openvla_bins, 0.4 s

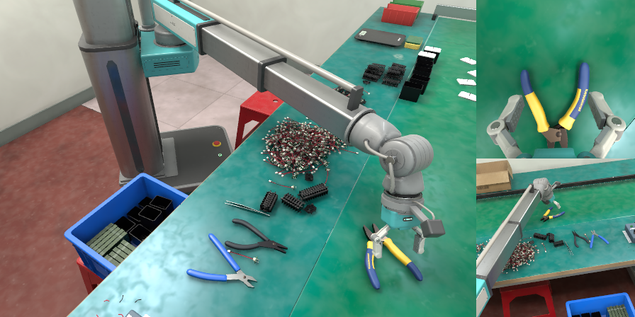R 305 184 612, 5 97 25, -99 8 -9, 70. Camera 1343, -1 -76 -65

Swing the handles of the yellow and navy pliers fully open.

128 105 108 127 128 128 255
